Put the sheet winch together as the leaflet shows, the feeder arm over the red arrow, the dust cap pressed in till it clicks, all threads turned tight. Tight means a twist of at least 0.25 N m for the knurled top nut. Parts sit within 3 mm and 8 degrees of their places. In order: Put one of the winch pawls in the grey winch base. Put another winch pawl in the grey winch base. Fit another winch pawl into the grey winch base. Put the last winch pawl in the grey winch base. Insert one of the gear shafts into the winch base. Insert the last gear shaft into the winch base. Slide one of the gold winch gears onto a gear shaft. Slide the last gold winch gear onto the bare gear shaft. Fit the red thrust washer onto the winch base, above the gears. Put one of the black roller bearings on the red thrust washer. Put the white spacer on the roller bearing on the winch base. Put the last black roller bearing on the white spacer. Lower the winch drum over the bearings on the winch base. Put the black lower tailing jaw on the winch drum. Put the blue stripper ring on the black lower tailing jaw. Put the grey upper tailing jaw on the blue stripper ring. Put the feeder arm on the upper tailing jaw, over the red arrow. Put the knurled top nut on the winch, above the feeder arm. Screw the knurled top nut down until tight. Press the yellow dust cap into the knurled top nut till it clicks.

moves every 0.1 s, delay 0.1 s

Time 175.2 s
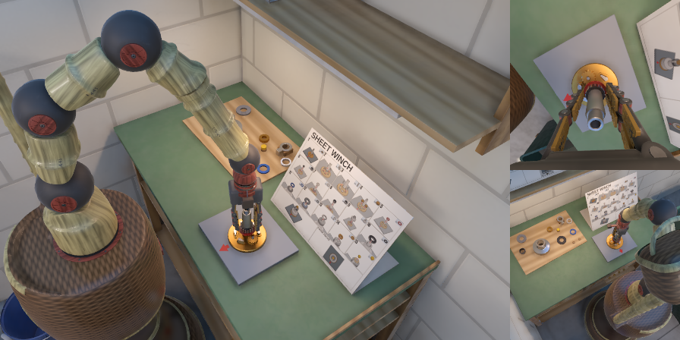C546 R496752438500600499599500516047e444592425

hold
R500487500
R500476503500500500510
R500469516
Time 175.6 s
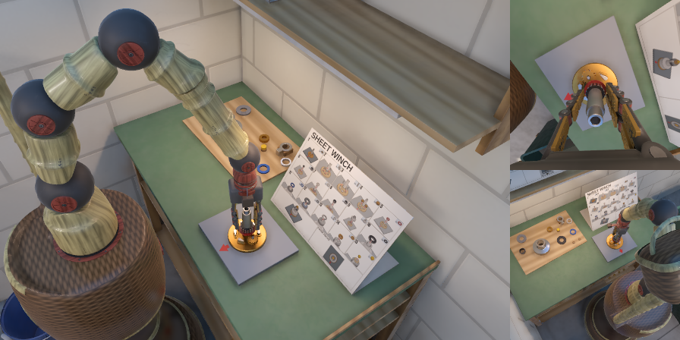C546 R496749438500600499599500516047e443591425

R501471531
R504481545
R507492552
R509498554501500501500
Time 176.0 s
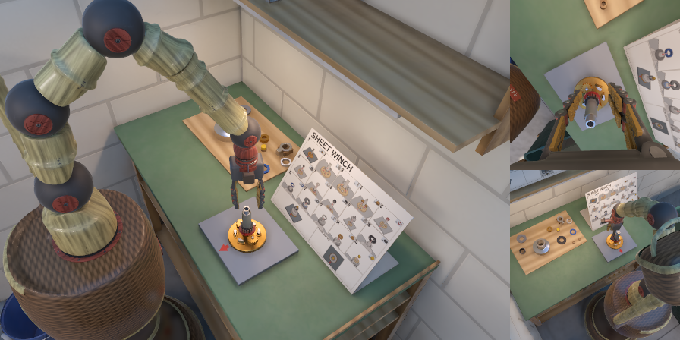C546 R498740455501600498599500516057e438588431

R511497554
R513496553
R515497551
R518497550
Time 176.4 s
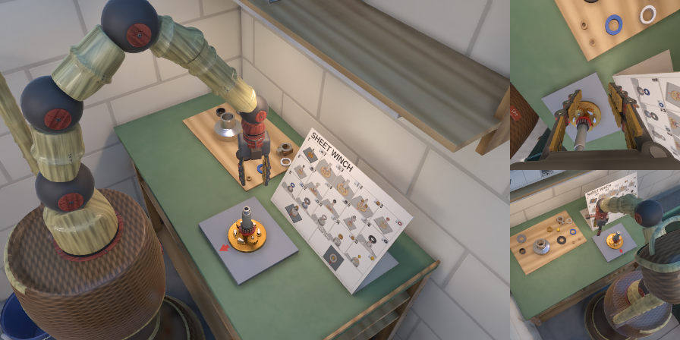C546 R503739478500600499599500516057e442592442

R521497549
R524497548
R527497547
R530497544
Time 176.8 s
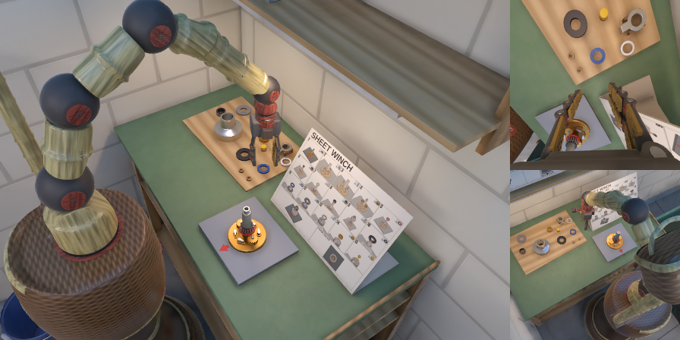C546 R512738497500600499599501516057e447598450

R531498542
R533503540
R531511537
R524527527
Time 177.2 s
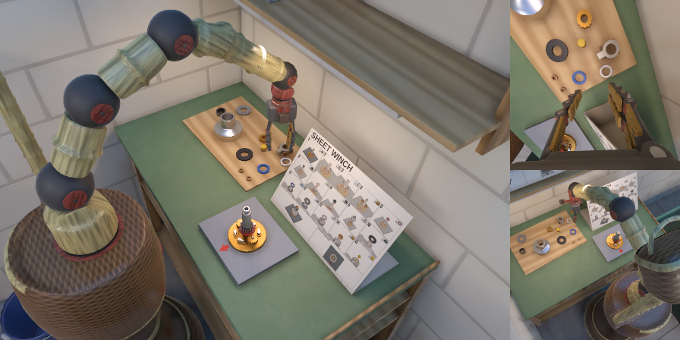C546 R527740517499600499599501516057e458612463

R516539516
R507538505
R502527500
R499513498
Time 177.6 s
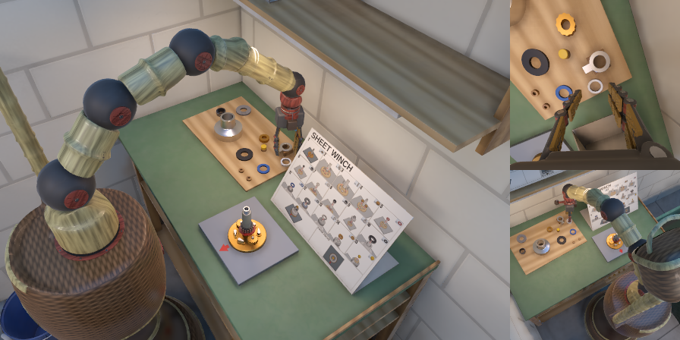C546 R532755522499600499599501516057e464624469

hold
hold
hold
hold
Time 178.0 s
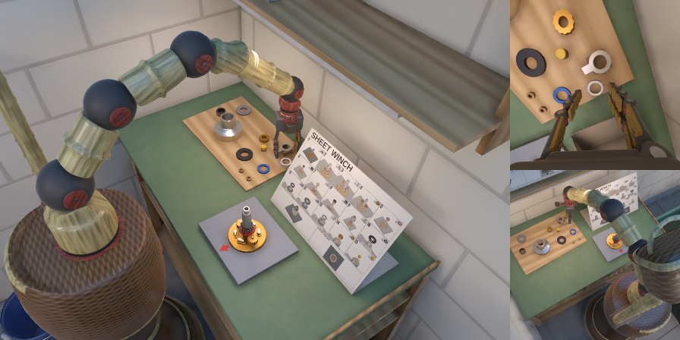C546 R531757521500600500599500516057e464625469

R500499498
R500499498
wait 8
R499497499
hold
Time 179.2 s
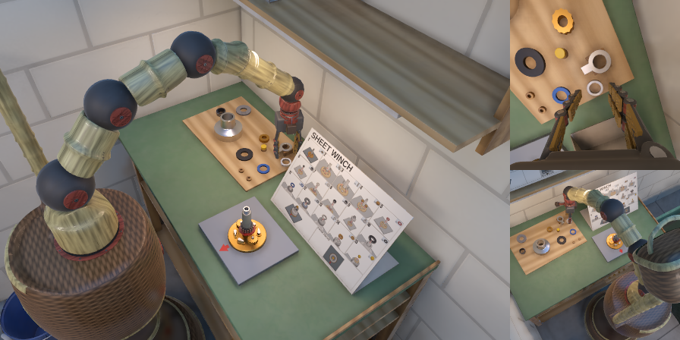C546 R532757521500600500599500516057e464625469

hold
hold
R499509499
R499518499
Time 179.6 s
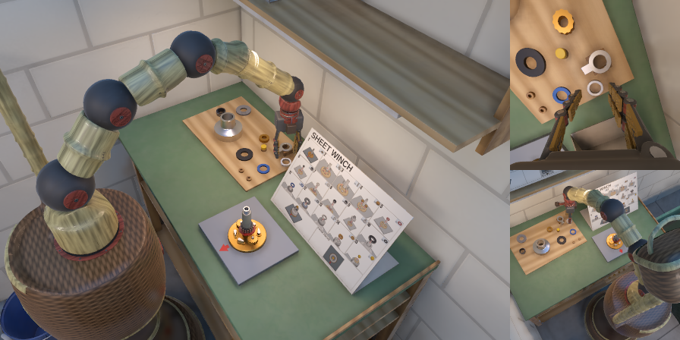C546 R532758521500600500599500516057e464626469

R499521499
R500515499
R499508498
hold
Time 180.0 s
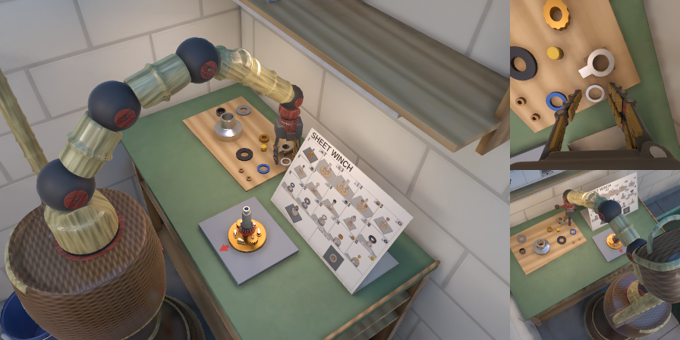C546 R531766521500600499599500516057e466630470

hold
R500497499500500500473
hold
hold
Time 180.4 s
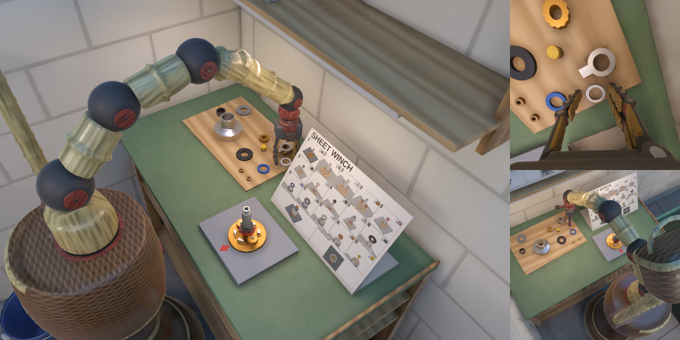C546 R531765521500600499599500516057e466630470

R499498499
hold
hold
hold
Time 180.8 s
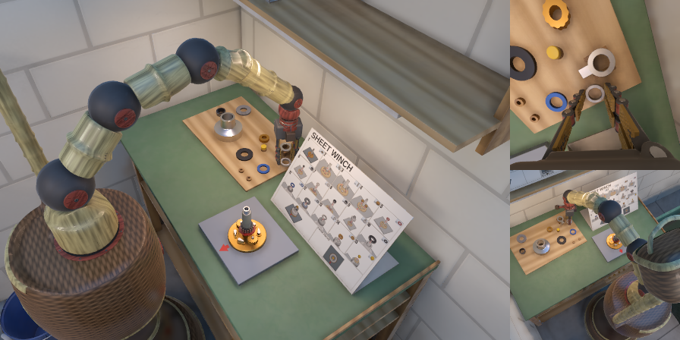C546 R531765521500600499599500516039e466630470

hold
hold
hold
hold
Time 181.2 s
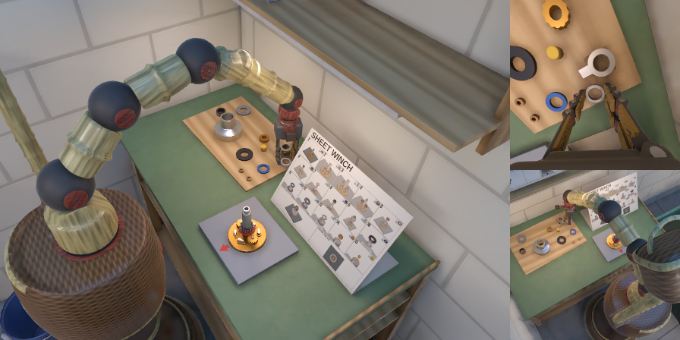C546 R531765521500600499599500516038e466630470

hold
R499486499
R499472498
R497456495
R491450489
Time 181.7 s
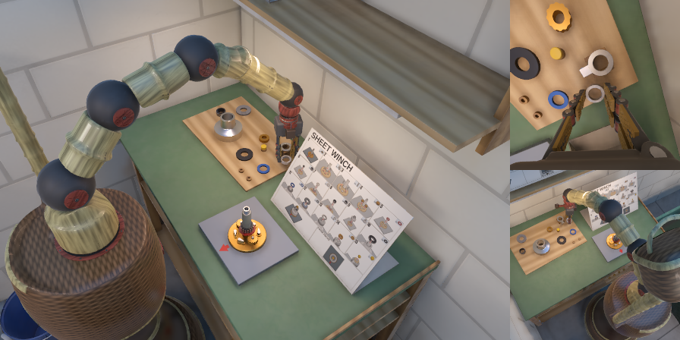C546 R531758521500600500599500516038e463623468

R485450480
R478458470
R473471461
R472480455
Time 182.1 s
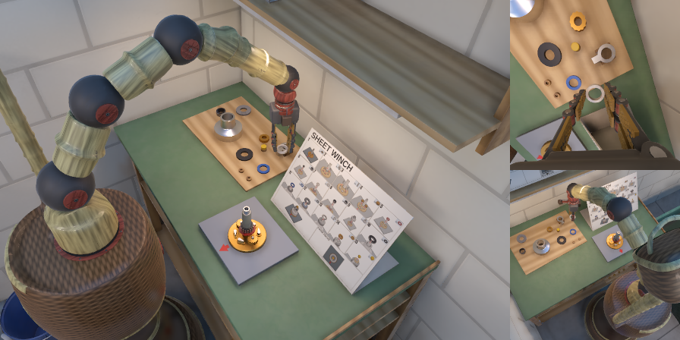C546 R524740512501600500599499516038e454606459

R474485450
R477484449
R478484448
R479484447
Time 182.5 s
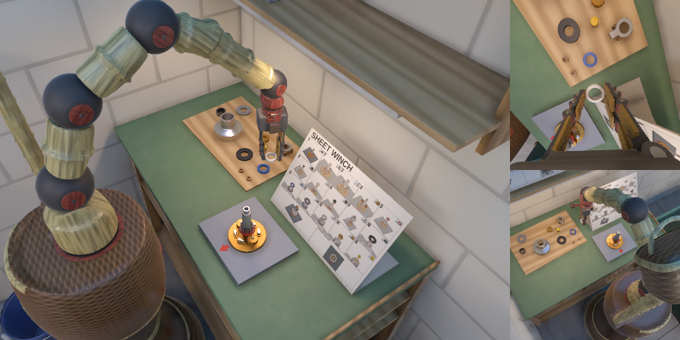C546 R515734495501600500599499516038e447597449

R481484446
R482485446
R482485446
R482484446
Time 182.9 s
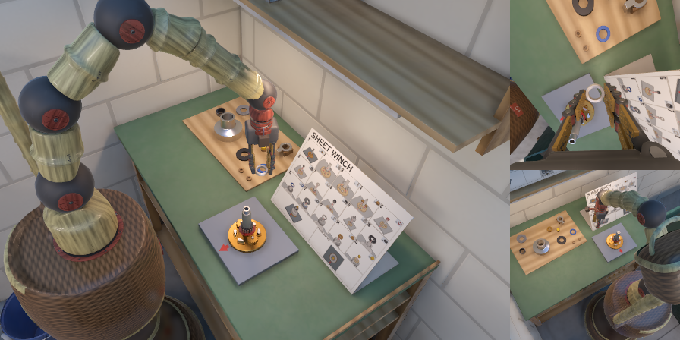C546 R506727470500600500599500516038e435585433

R483484446
R484486446
R485491448
R487499453498500500500
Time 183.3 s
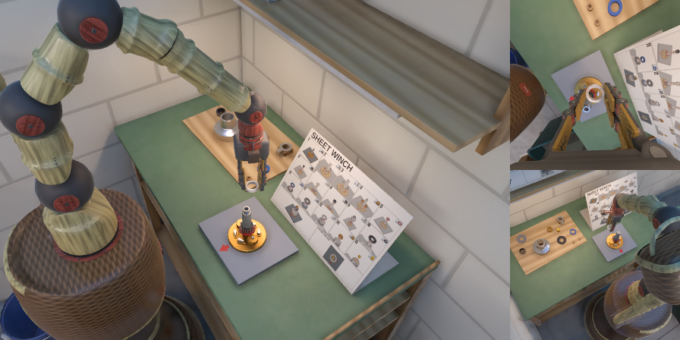C546 R499721448500600501599500516038e425579422

R492510470
R497516488
R500513499
hold
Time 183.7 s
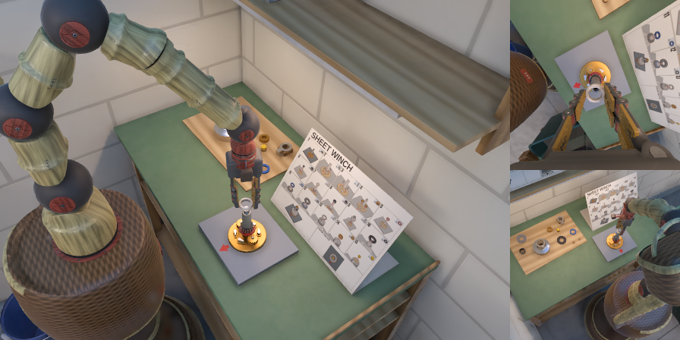C546 R496725438500600499599500516038e426580420

hold
hold
hold
hold
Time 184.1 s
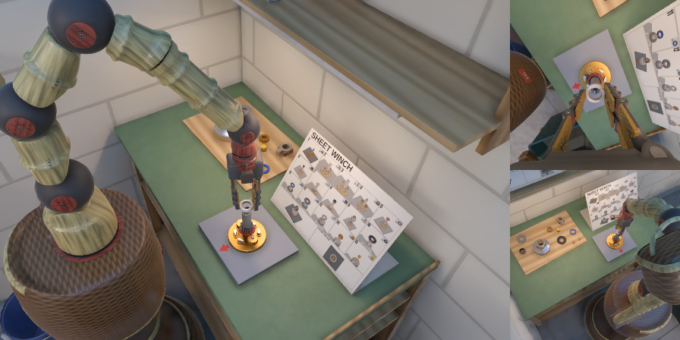C546 R496726438500600499599500516038e426580420

hold
R500500500
hold
hold
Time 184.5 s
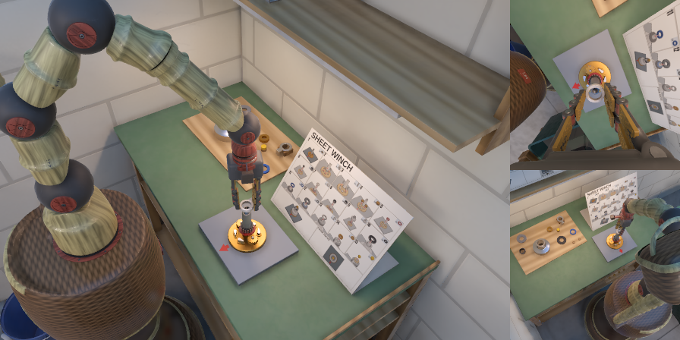C546 R496726438500600499599500516038e427580420

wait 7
R499498499
hold
hold
hold
R499507499e510503503
R499515499e515506504
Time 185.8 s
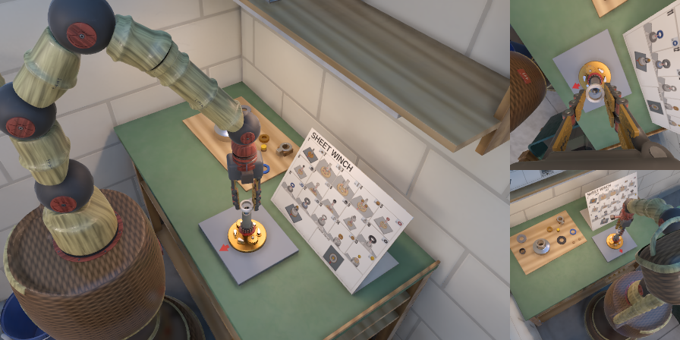C546 R496726438500600499599500516038e427580420

R499516499e515507504
R499511499e511506503
R499512499
R499518499
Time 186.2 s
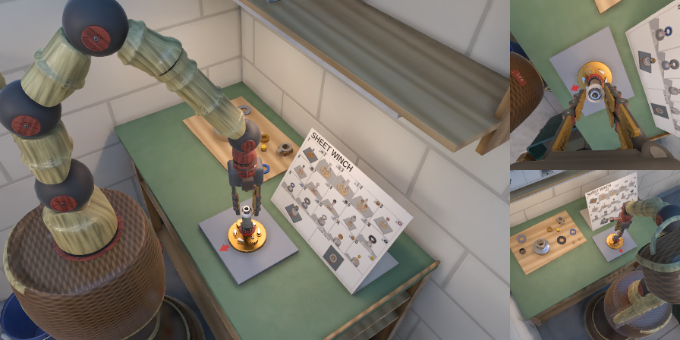C546 R496733438500600499599500516038e431582422

R499528500
R499533499
R499526499
R499515499
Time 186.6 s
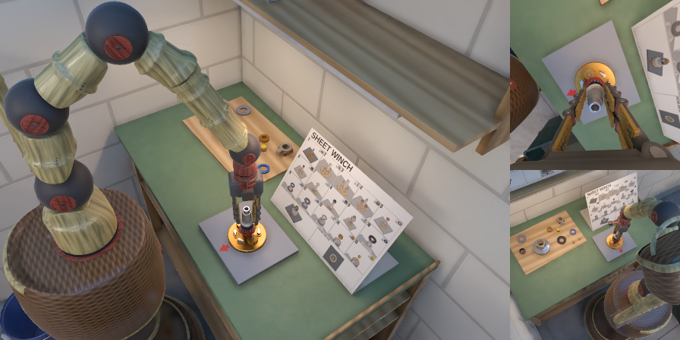C546 R496745438499600499599501516038e439588424

hold
R499500499
hold
hold
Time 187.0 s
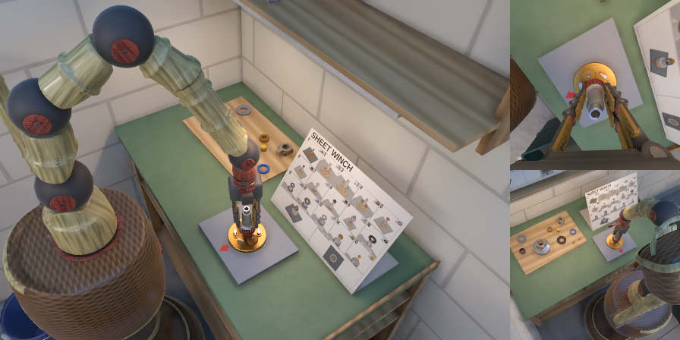C546 R496748438500600499599500516038e442590424

R499499499500500500510
R499499499500500500508
hold
hold
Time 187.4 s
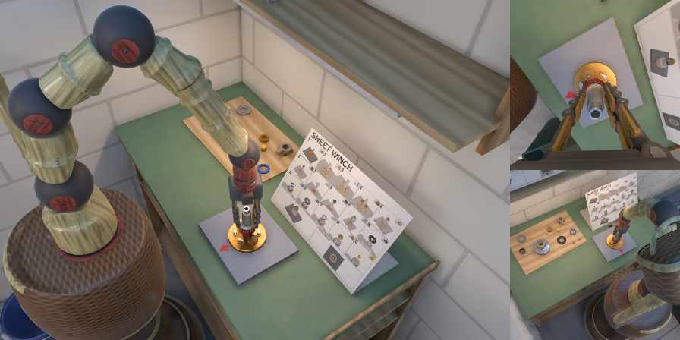C546 R496748438500600499599500516045e442590424

R500499500
hold
hold
hold
R499487500e488498497
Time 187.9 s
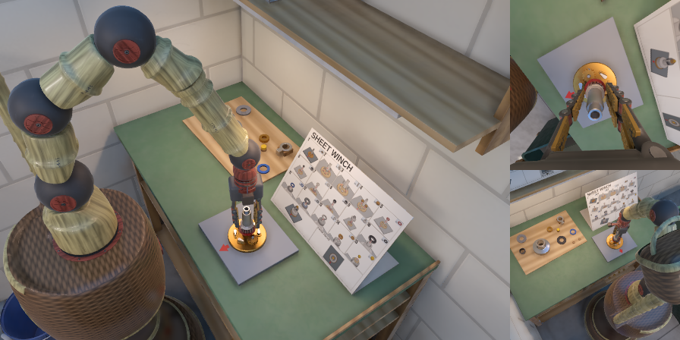C546 R496748438500600499599500516047e442590424

R498477505500500500510e481494498
R494477522e483493505
R492483541e492496517
R490493552e498501523
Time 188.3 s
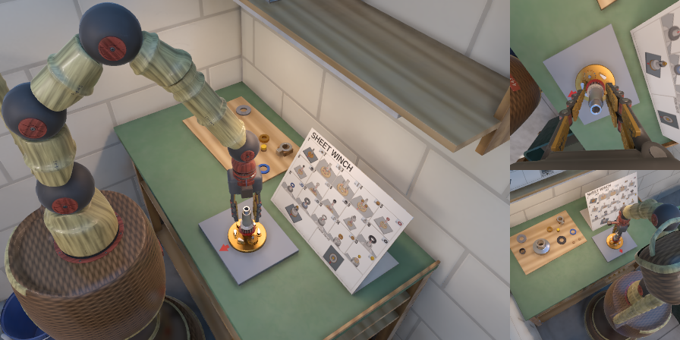C546 R495741444501600499599500516047e434587427

R489498555e500504525
R488500555e501506526
R488499555502500500500e501506526
R489499554e502507527
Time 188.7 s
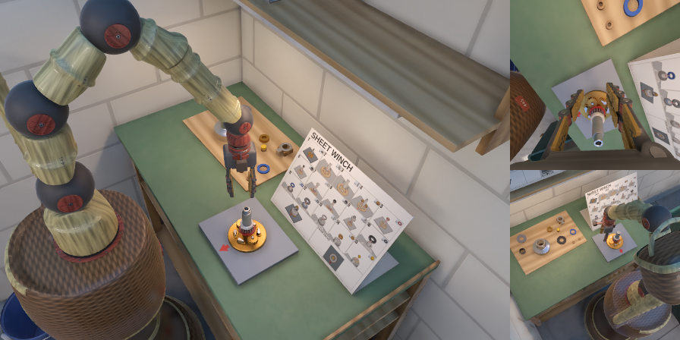C546 R491740467500600498599500516055e433589437

R489499554
R489499555
R489499555
R489499554
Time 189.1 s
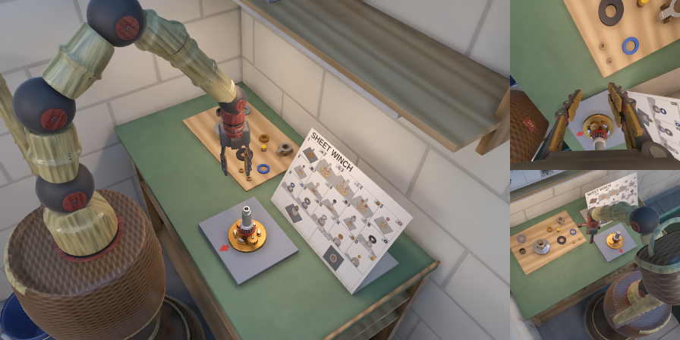C546 R486740490501600498599500516057e433592449

R489499554
R489499554
R489499554
R489499554
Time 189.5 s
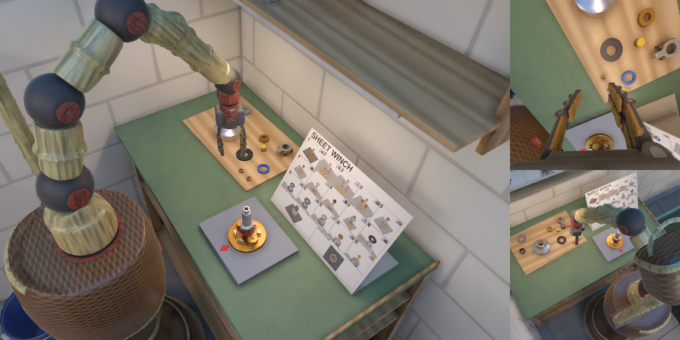C546 R482740511501600498599500516057e432595458

R489499554
R489499554
R490498554
R489499553
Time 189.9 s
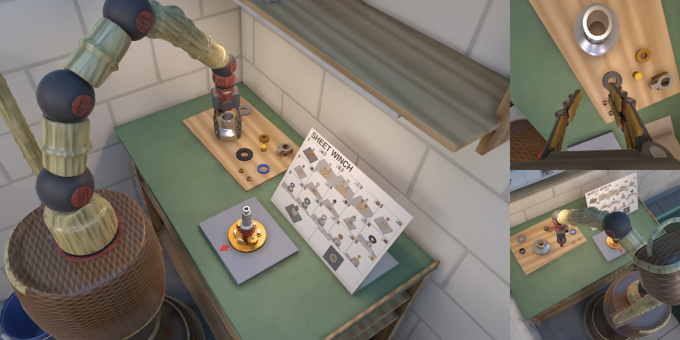C546 R478740534501600498599500516057e432601470

R489499553
R489498553
R489498554
R489498554
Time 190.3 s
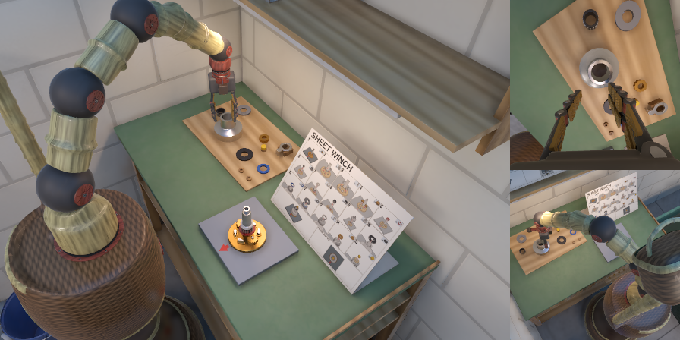C546 R473740557501600498599500516057e430610483

R489499553
R490500552
R490504550
R492518542502500500500
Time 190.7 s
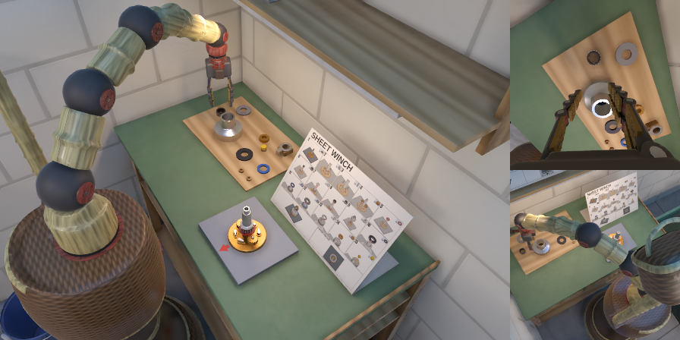C546 R469741584501600498599500516057e429627499

R493532532
R496535516
R499527505
R500513498
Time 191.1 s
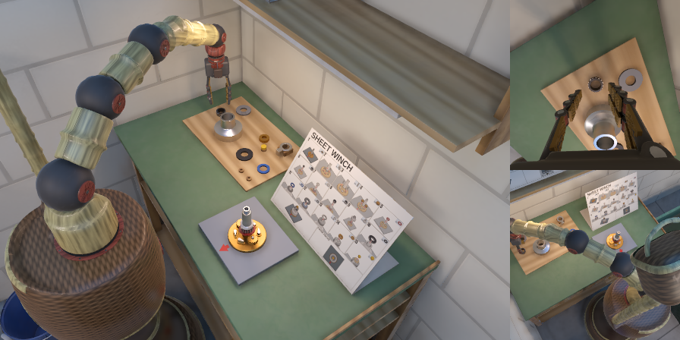C546 R466754596500600499599500516057e429642507

hold
R500497499501500500500
hold
hold
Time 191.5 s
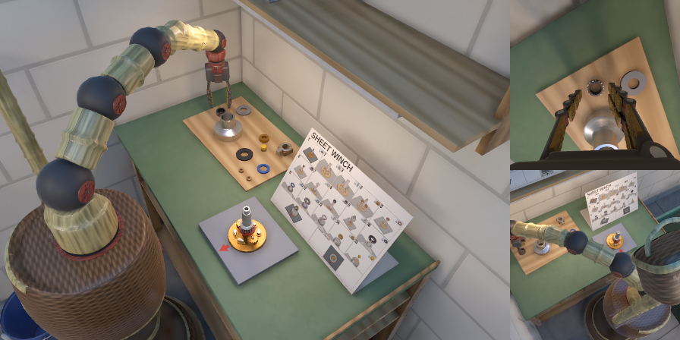C546 R466756595500600500599500516057e429642507

hold
R499497498
hold
hold
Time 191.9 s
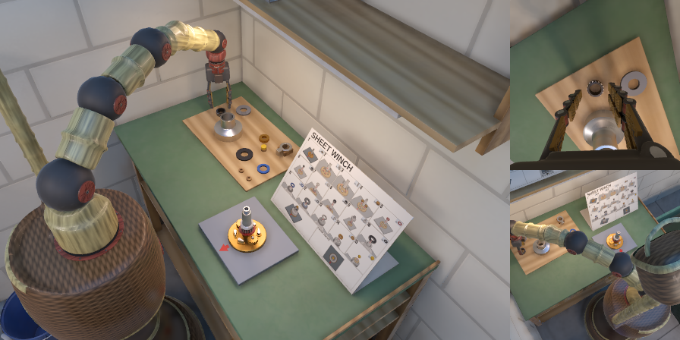C546 R467756596500600500599500516057e429642507

hold
hold
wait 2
R500497497
hold
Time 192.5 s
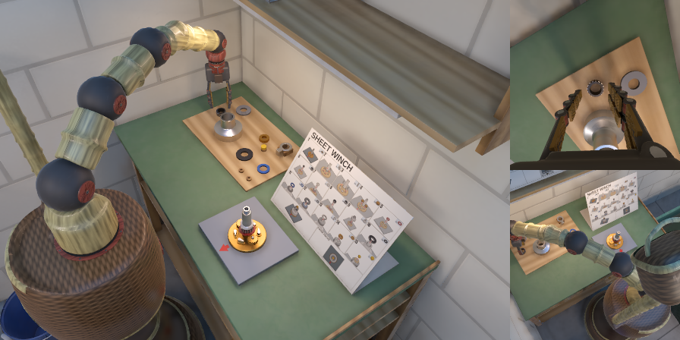C546 R466756596500600500599500516057e429642507

hold
hold
R500508499
R500518499
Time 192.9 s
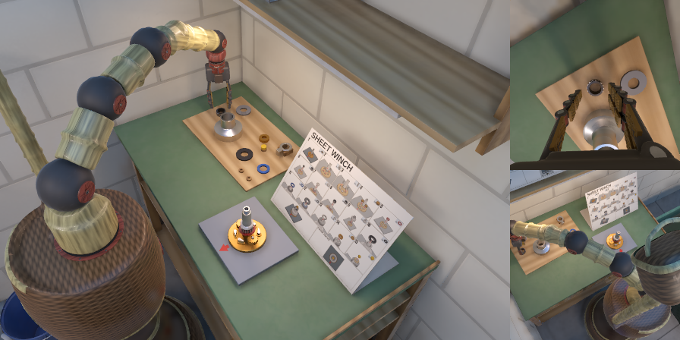C546 R467756595500600500599500516057e429642506

R500521498
R500515498
R499507498
hold
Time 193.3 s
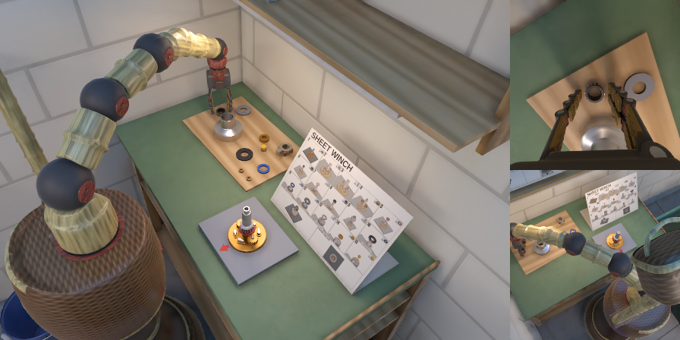C546 R467764595500600499599500516057e430647508

hold
R499498498500500500474
hold
hold
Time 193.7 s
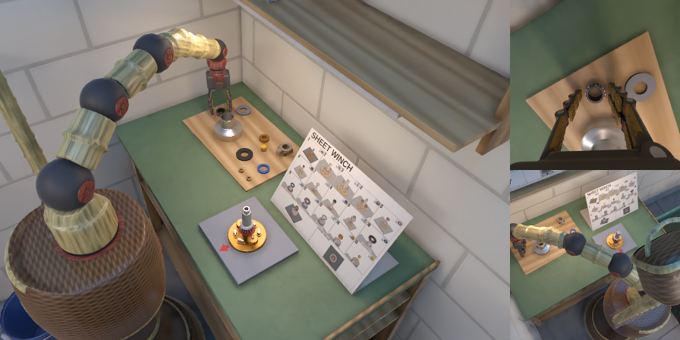C546 R467765595500600499599500516057e430647508

hold
hold
hold
hold
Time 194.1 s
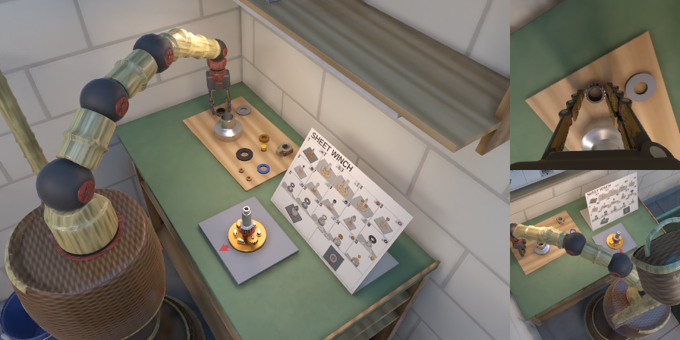C546 R467765595500600499599500516040e430647508

hold
hold
hold
hold
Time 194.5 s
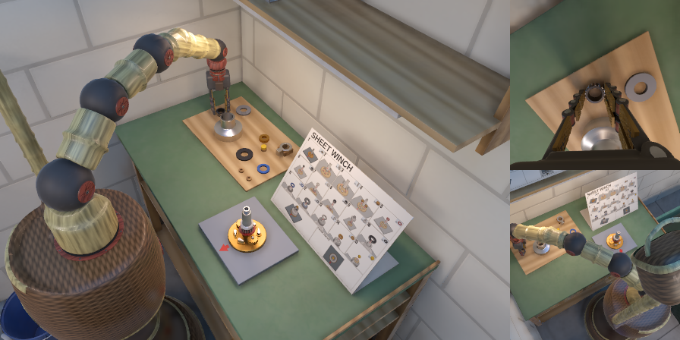C546 R467765595500600499599500516039e430647508

hold
hold
hold
R500485498
R500470496
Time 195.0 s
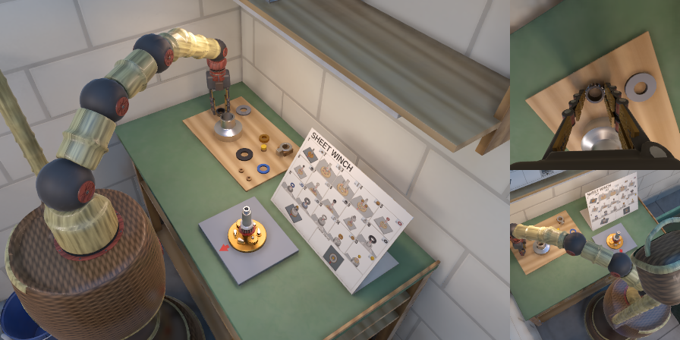C546 R467765595500600499599500516039e430647508

R501454490
R502449481
R505452468
R508462457
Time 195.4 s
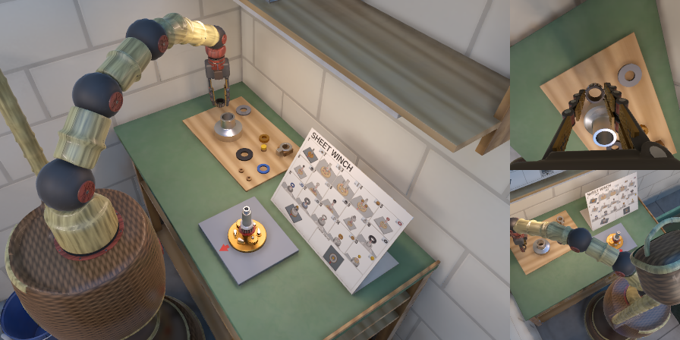C546 R468745588501600500599499516039e429629500

R510475448
R511483444
R511488441
R510489442
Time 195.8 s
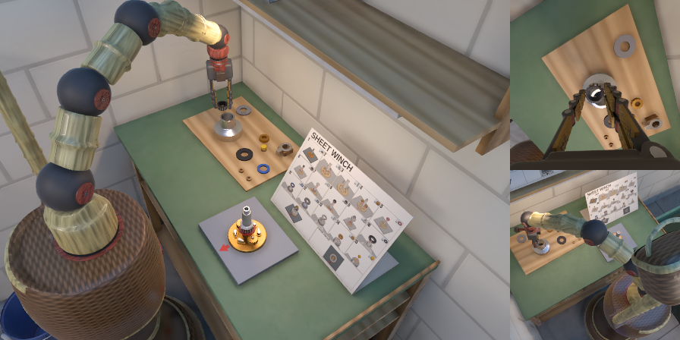C546 R472737566500600501599500516039e430612485

R510490441
R511490441
R511490442
R510489442
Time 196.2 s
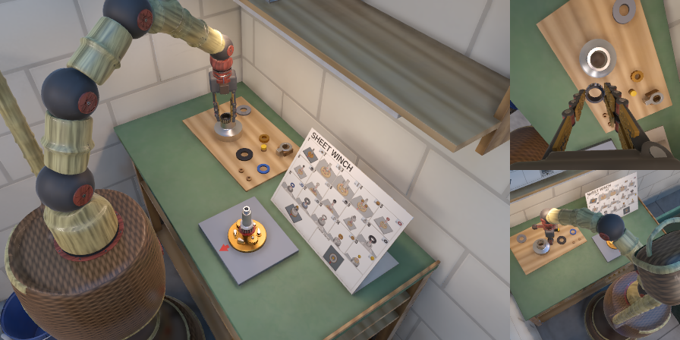C546 R476734544500600501599500516039e430603474

R510489442
R511490441
R511490441
R511490442
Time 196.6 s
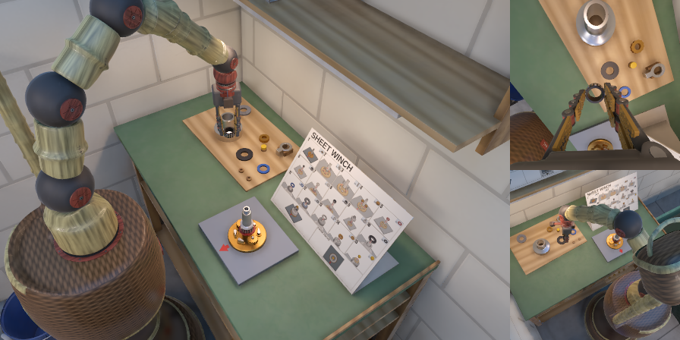C546 R480730520500600501599500516039e429593460

R511489442
R510489441
R510490441
R511490442
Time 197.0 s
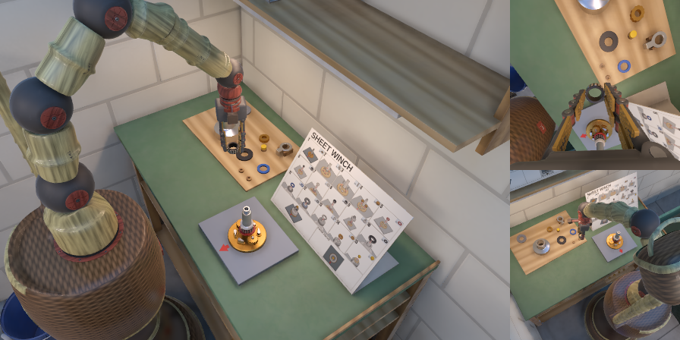C546 R485726493500600501599500516039e426585442

R511490442
R511489442
R511490441
R511490441
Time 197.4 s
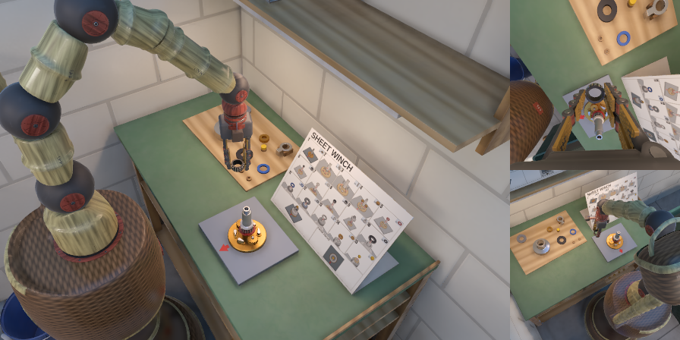C546 R489723472500600501599500516039e424582433

R511490441498500499500
R511490442
R510495444
R510502450
